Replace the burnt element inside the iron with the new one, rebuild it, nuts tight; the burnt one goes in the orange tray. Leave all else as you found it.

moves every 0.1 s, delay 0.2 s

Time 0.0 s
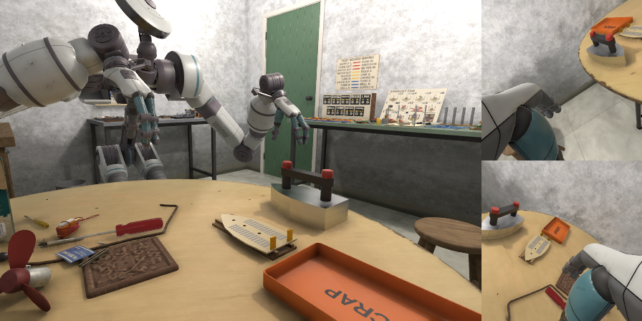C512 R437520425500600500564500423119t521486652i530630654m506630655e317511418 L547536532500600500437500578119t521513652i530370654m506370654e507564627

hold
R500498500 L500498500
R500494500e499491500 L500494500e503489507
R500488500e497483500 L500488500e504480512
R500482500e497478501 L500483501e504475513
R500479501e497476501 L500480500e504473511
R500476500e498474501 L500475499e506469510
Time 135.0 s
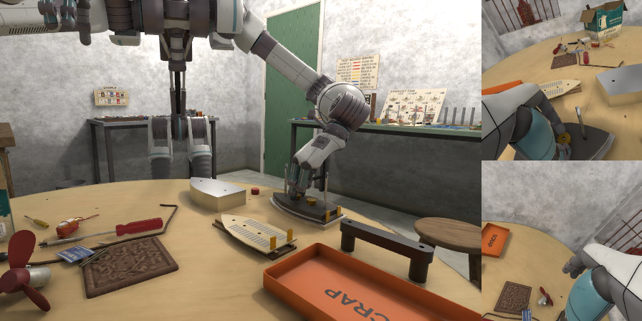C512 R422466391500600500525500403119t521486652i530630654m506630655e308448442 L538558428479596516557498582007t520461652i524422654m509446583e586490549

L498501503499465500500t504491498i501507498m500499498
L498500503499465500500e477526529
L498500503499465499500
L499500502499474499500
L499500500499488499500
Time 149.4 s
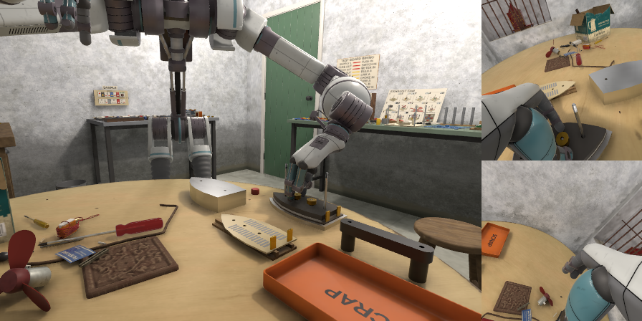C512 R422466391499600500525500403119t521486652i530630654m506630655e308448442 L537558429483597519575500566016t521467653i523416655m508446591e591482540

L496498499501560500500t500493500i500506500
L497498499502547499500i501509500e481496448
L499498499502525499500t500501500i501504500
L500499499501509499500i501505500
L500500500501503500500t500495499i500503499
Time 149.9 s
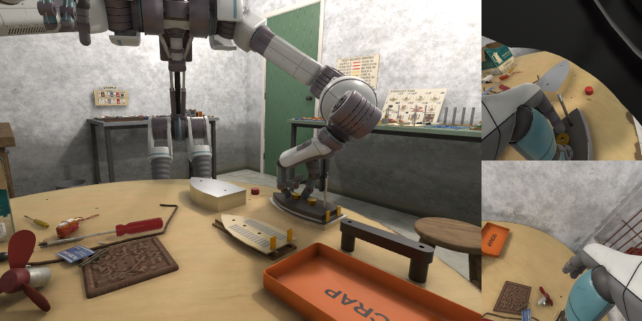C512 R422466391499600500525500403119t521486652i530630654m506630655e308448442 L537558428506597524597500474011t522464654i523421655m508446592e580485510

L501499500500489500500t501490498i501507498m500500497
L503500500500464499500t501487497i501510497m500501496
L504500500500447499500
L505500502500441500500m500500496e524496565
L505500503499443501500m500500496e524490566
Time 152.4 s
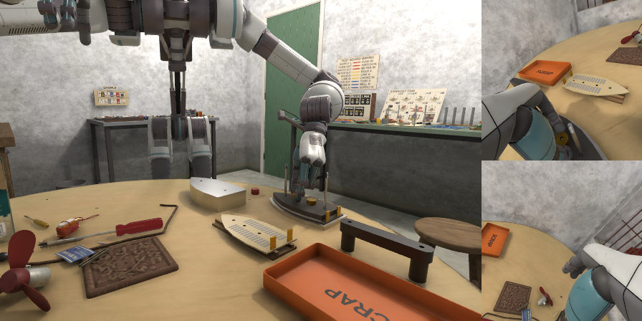C512 R422466391500600500525500403119t521486652i530630654m506630655e308448442 L537558429475597501502500600014t520466653i523418655m509445580e591483561

L499499498500532501500m500500507
L499500498500535501500m500499506
L498500497501539501500m500498504
L497499497501543501500m500500503
L496499497501550501500m500500503
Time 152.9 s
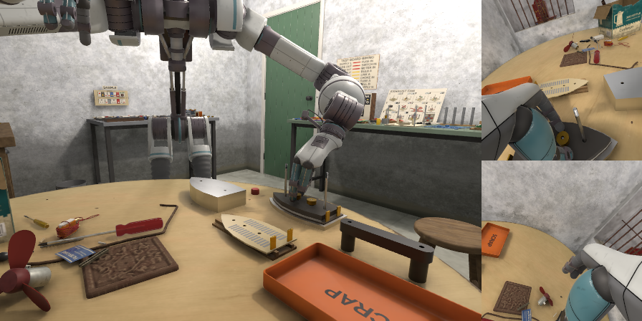C512 R422466391500600500525500403119t521486652i530630654m506630655e308448442 L538558429480597515559500581016t521467653i523416655m509445587e593480547

L495500498501556500500t500499500i500502500m500501504
L495499498501559500500t500496500i500506500m500501503
L495498499502556500500t500492500
L497498499502536499500t500491500i500506500
Lt500502500i501506500
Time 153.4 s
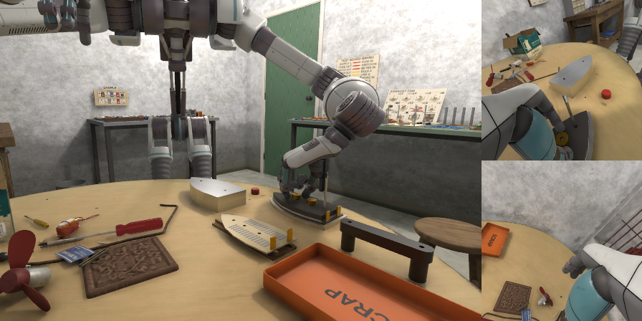C512 R422466391499600500525500403119t521486652i530630654m506630655e308448442 L537558429500597524600500500014t521466653i523418655m509445592e583486518

Lt500499499i500503499
Lt501495498i501507498m500500497
L501500500500496500500t501495499i501503498m500501496
L502500499500476500500t501495499i501504499
L503500500500455500500m500500496e519499544
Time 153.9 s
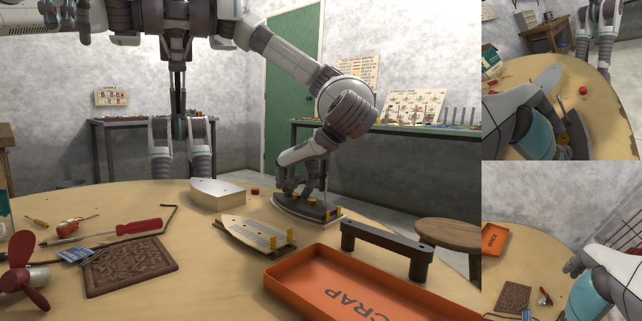C512 R422466391500600500525500403119t521486652i530630654m506630655e308448442 L537558428508597524595500469009t521464653i523423655m509446592e579486508

L505500501500444500500t501494499i500505499m500500496
L505500502499442500500t501493499m500500496
L504500503499447501500i500507498m500500496
L503500503498452501500t501492499i501509498m500500496e518485555
L502500502498457500500t502491498i502511497m500500496
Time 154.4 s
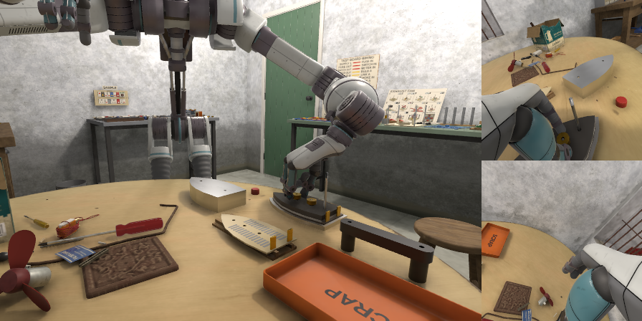C512 R422466391500600500525500403119t521486652i530630654m506630655e308448442 L537558428490596525590498544008t521463653i523423655m509446586e587485531

L502500503498463500500m500500497
L501500503498467500500m500499497e504495532
L500500503499468500500e495508532
L500500503499469500500m500498498
L499500503499469500500
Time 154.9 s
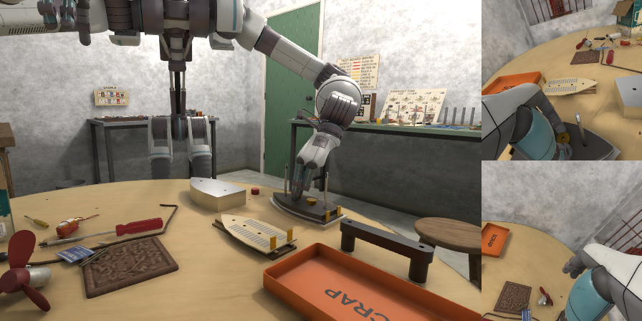C512 R422466391500600500525500403119t521486652i530630654m506630655e308448442 L538558429476597510534499594007t521462653i524423655m509446580e594479553

L499500503499468500500
L499500503499470499500t502493498i501508498
L499500502499480499500t501498499i500503499
L499500501500491499500t500501500i500499500
L500500501500497499500
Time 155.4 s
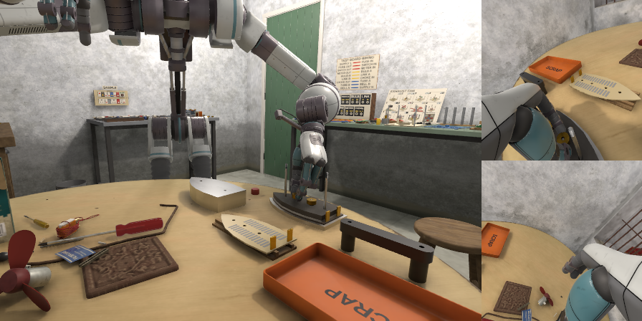C512 R422466391500600500525500403119t521486652i530630654m506630655e308448442 L538558429474596495478499598008t521462653i524423655m509444578e586490566

L500500500500500499500t500501500
L499500499500512500500t501501500i500500499
L500500498500525500500t501503500i500498499
L502500498500531500500t500505500i499495499m500501504e525467478
L502500498500532500500t500504500i499495500m500501507
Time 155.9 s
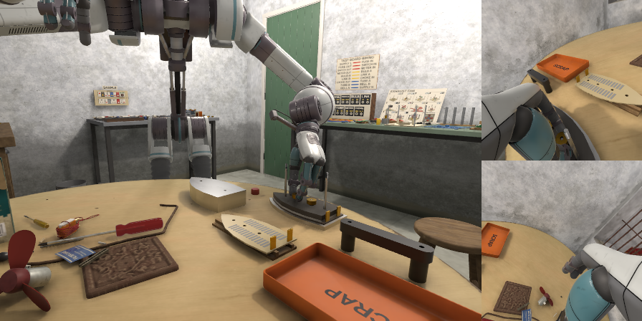C512 R422466391500600500525500403119t521486652i530630654m506630655e308448442 L537558429475597494477500597011t521463653i524420655m509444578e585491566

L501500497500531501500i499497500m500500507
L501499497500531501500m500500507
L500499498501531501500i500501500m500500504
L499499497501534501500
L498500497501539501500m500500503
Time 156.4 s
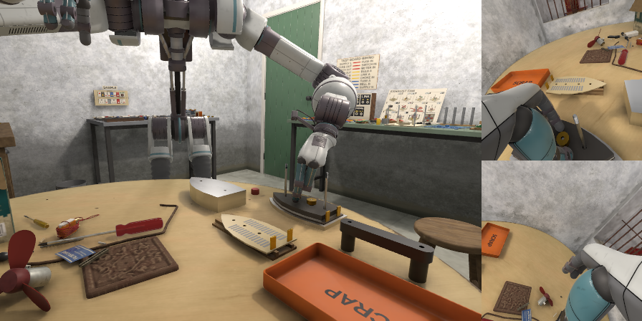C512 R422466391500600500525500403119t521486652i530630654m506630655e308448442 L538558429476597509534500594017t521468653i523415654m509445586e594479554

L497500497501543501500
L496500497501549501500
L495499497501556500500i500499500m500501503
L495498498501559500500t500496500i500503500
L495498499501559500500t500493500i500506500
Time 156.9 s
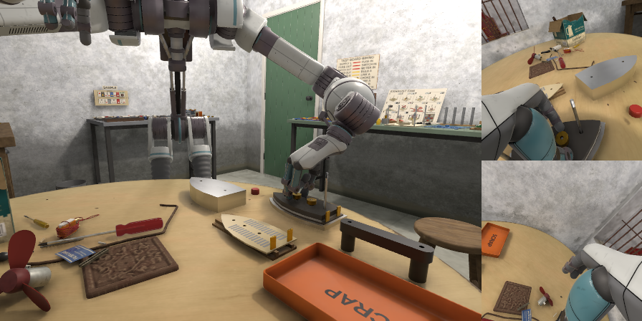C512 R422466391499600500525500403119t521486652i530630654m506630655e308448442 L537558429488597523589500546017t521468653i523416654m509445591e588484533

L497499499502541499500t500490500i501510500
L498498499502518499500t500499500i500501500
L499499500501506500500t500496499i500501499m500500498
L500500501t501493497i501505497m500501496
L501500500500482499500t501491497i501507498e509499515
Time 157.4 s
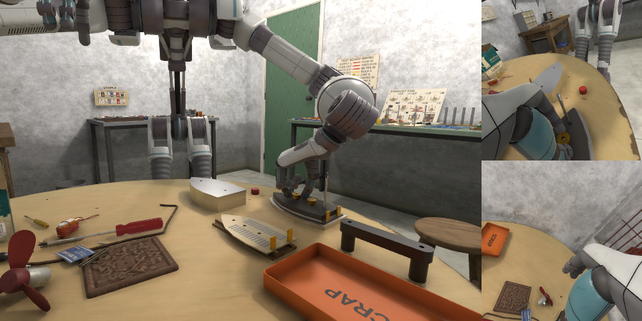C512 R421466391500600500525500403119t521486652i530630654m506630655e308448442 L537558428508597524595500468010t521463654i523421655m509446593e578486508

L502500500500457499500t501490497i501508498m500500496
L504500501500444500500t501490498m500500496
L505499503499441501500t503490498i501505499m500500496e524495567
L504499503499445501500m500500496
L503499503498450501500i501506499m500500496
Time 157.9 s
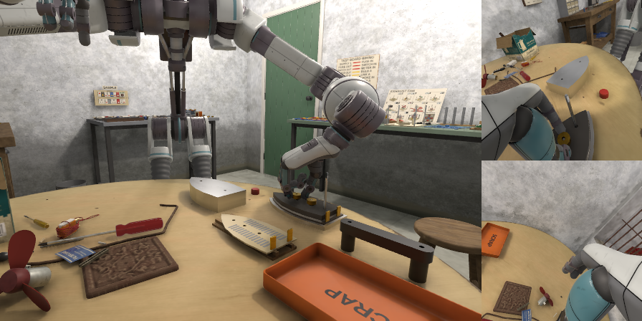C512 R422466390500600500525500403119t521486652i530630654m506630655e308448442 L537558428497596527599499517007t519463652i524423653m509446587e584486521

L502500502498455500500i501508498m500500496
L502500502498461500500
L501500503498466500500m500499497
L500500503499468500500e498503531
L499500503499469500500
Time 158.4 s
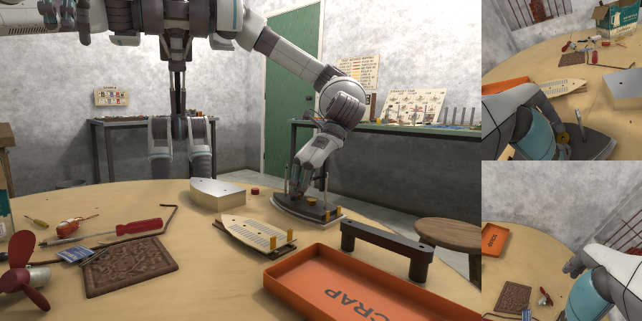C512 R421466391500600500525500403119t521486652i530630654m506630655e308448442 L538558429478597514549498587006t521461653i524423654m509446581e593480549

L499499503499468500500m500499499e487518528
L499499502499468500500
L499500502499468499500
L499499502499477499500
L500499501499490499500
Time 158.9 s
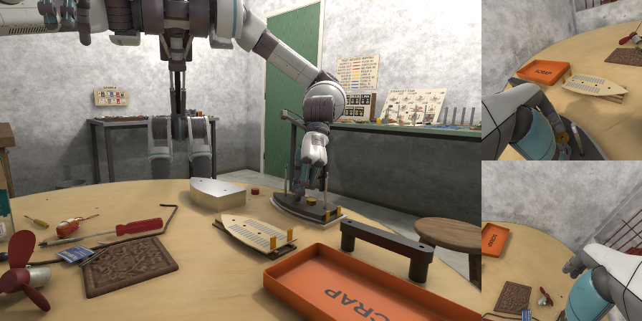C512 R422466391500600500525500403119t521486652i530630654m506630655e308448442 L538558429473596499492499600007t520461652i524422654m509445579e588486563

Lt504492498
hold
Lt503493498i500507498
L499499500500499500500t500497499i500503499
L499499500500498500500t499500500i501500500
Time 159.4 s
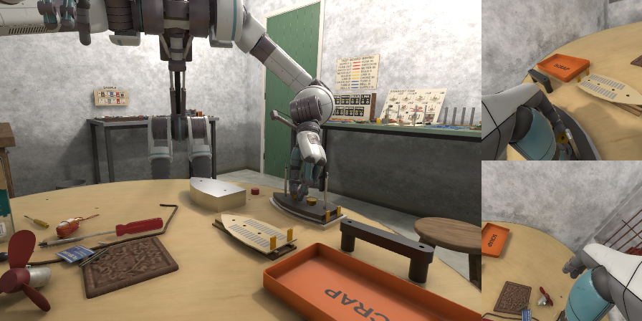C512 R422466391500600500525500403119t521486652i530630654m506630655e308448442 L538558429475597493472500596007t522461653i524422654m509445579e583493568

L500500500500497500500t499500500i500499500
L500500500t500501500
L500500499500508500500t500501500i500499500
L499500498500522500500t500502500i500498500
L501500498500530500500t500502500i500498500
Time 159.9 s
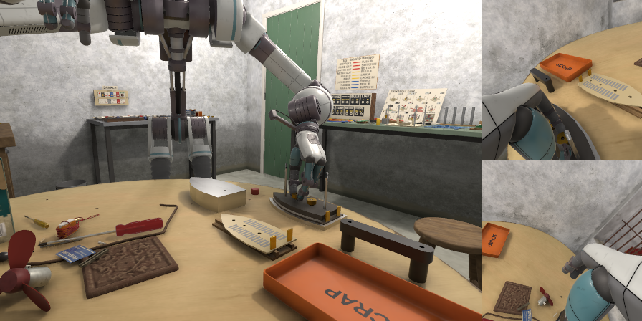C512 R422466391500600500525500403119t521486652i530630654m506630655e308448442 L538558429475597492469500595010t520462653i524421654m509445579e582494568

L502500498500532500500
L502500498500532501500t501503500m500501505
L501499497500532501500i500499500m500501508e508489474
L500499497500531501500i499499500m500502509
L499500498501533501500t500501500i499498500m499500508
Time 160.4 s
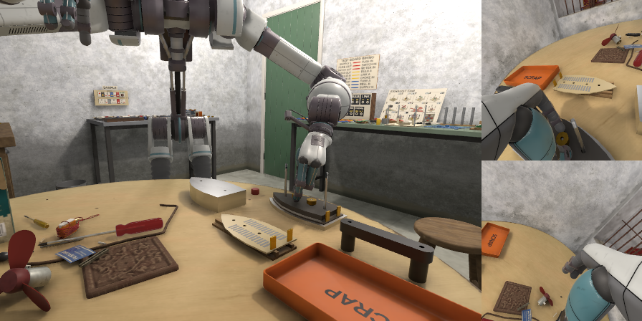C512 R422466391499600500525500403119t521486652i530630654m506630655e308448442 L537558429475597505520500598013t521465653i524418654m509445580e593480557

L499499497501537501500m499500503
L498500497501541501500t500501501m500500503
L497500497501546500500m500499503
L496499498501553500500
L495499498501558500500t500497500i500502501m500499502
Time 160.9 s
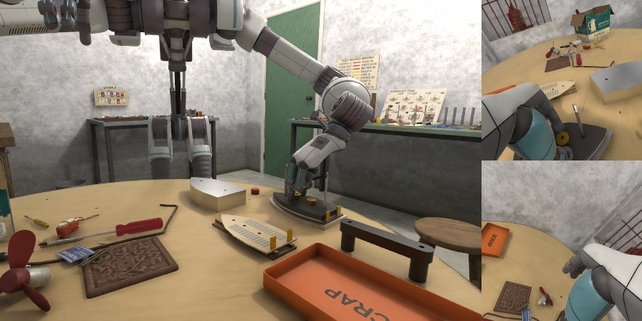C512 R422466391499600500525500403119t521486652i530630654m506630655e308448442 L538558429483597519575500566016t521467653i523416654m508446590e590483540

L495499499501560500500t500494500i500505501
L496498499502548500500i501509500
L498498499502525499500t500495500i501507500e490495471
L500499500501509499500t500498499i500502499
L501499501501503499500t501494498i501504498m500500499
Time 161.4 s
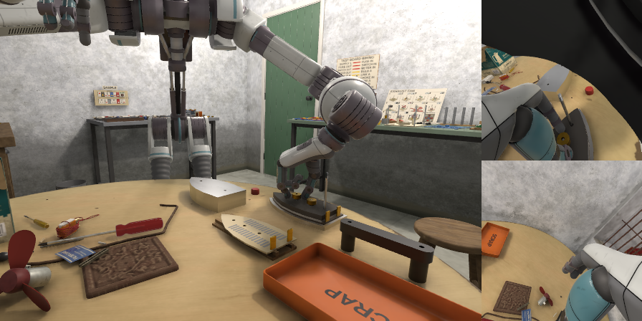C512 R422466391499600500525500403119t521486652i530630654m506630655e308448442 L537558428506597524597501474011t521464654i523420655m509445593e579486510

L501501501501488500500t501492497i501509497m500501496
L502501500500464500500t501493498i501508498
L504500500500447500500t501492498m500500496
L505500502499441500500t501491498i501507498m500500496e524496565
L505500502499443500500t501490498i501508498m500500496e524491566
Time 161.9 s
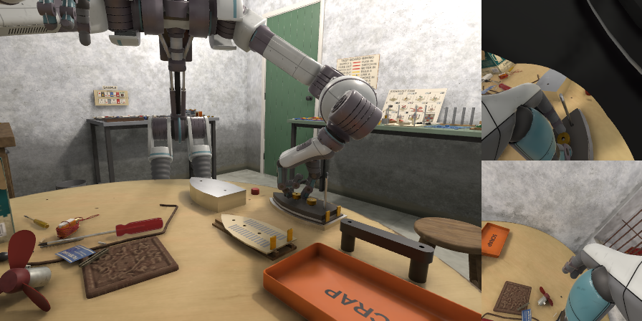C512 R421466391500600500525500403119t521486652i530630654m506630655e308448442 L537558428503597526599500489008t521463653i524424654m509446590e581486514

L504500502498449501500t502489498i501509498m500500496e520488560
L503500503498453501500t502490498m500500496
L502500503498459500500m500500496
L501500503499465500500m500500496
L500500503499468500500e499502531
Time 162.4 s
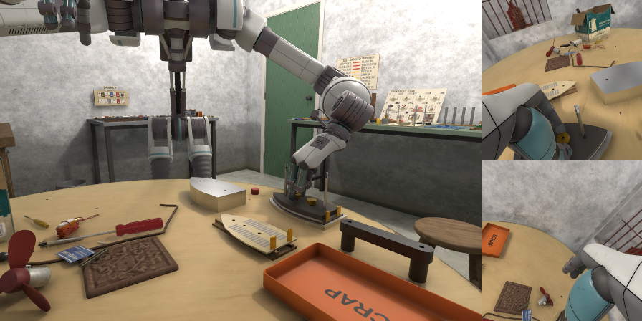C512 R422466391500600500525500403119t521486652i530630654m506630655e308448442 L538558428481597518563499577007t521462653i523423655m509446584e592481544

L500501503499469500500m500499497e491513532
L500500503499468500500
L499500503499468500500
L499500503499468499500
L499500502499473499500t502495499i501506499
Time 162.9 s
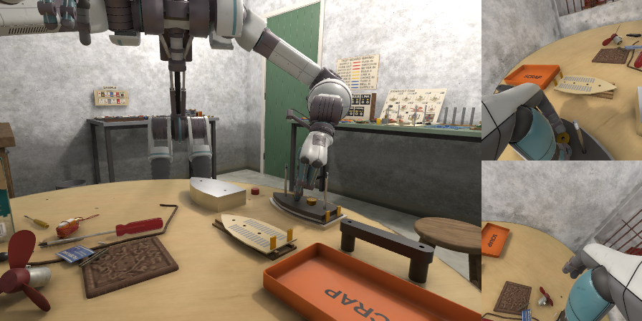C512 R422466391500600500525500403119t521486652i530630654m506630655e308448442 L538558429474596503507499600007t520462653i523423655m509445579e591483560

L500500501499484499500t500499500i500501500
L500500501t500501500i500499500
L500500500500497499500t500501500
L500501500500504500500
L499501499500518500500t501501500i500499500
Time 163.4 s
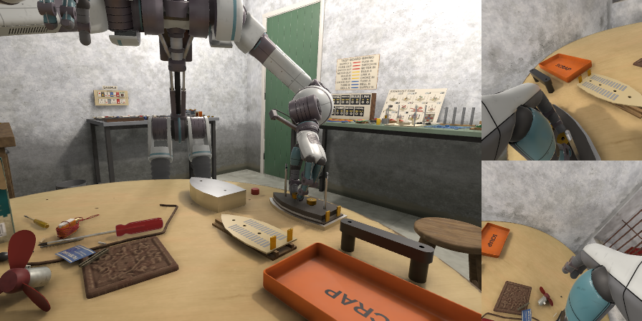C512 R421466391500600500525500403119t521486652i530630654m506630655e308448442 L538557429475597492470500595009t520462653i523421655m509445579e582494568

L500500498500529500500t500504500i499496500
L501500497500532500500t501505500i499495499m500501506
L502500497500532501500m500502509e518475474
L501499498501532501500i500499500m500502509
L500499498501531501500m500500506
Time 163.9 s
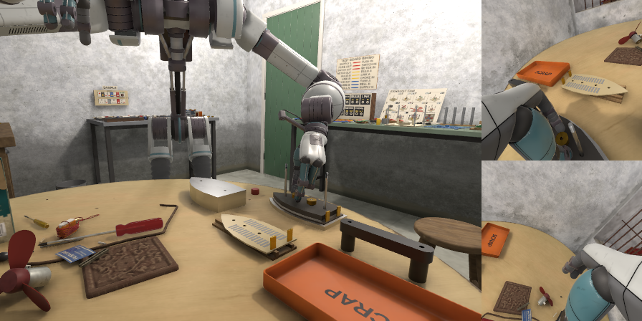C512 R422466391500600500525500403119t521486652i530630654m506630655e308448442 L537558429475597501504500600015t520466653i523418655m509445580e591483561

L500499497500532501500m500498505
L499499497500536501500m500499504
L498499497501540501500
L497500497501544501500
L496500497501551500500
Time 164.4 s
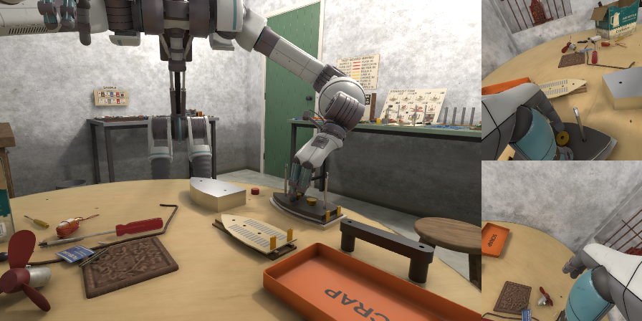C512 R422466391500600500525500403119t521486652i530630654m506630655e308448442 L538558429480597515561500579017t521468653i523416655m509446591e592481546

L495499498501557500500t500497500i500503500m499500501
L495498498501560500500t500494500i500506500
L496498499502553499500t500491500i501506500
L498498499502530499500t500495500i501506500
Lt500499499i500503499
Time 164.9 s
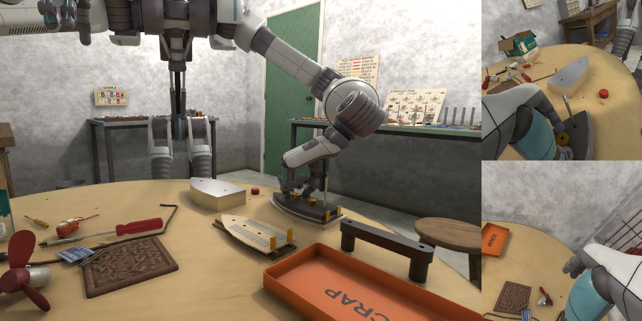C512 R422466391499600500525500403119t521486652i530630654m506630655e308448442 L537558428501597524600501495013t521466653i523419655m508446593e582487517

L500500501501502500500t501496498i501506498m500500498
L500500501t501494498i501508498m501501496
Lt501495499i501505499
L501500500500493499500t501494499i501506499m500500496
L502500500500471499500i501507498m500500496e513499527
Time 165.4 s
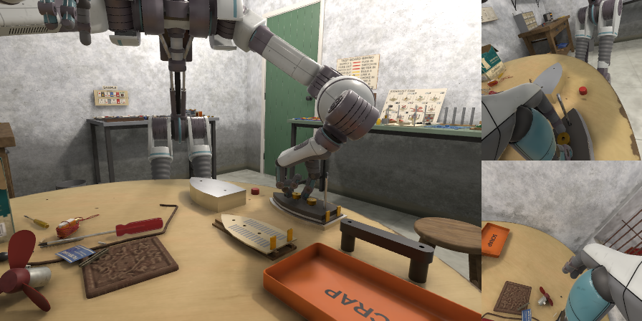C512 R422466391500600500525500403119t521486652i530630654m506630655e308448442 L537558428507597524595501468009t521464653i523422655m508446591e578486508

L504500501500451499500t501493499m500500496
L505500502500443500500t502491498i501507498m500500496
L505500503499443501500t503490498i501508498m500500496e523493566
L504499502498448501500i501509497m500500496
L504499502498453500500t503491498m500500496
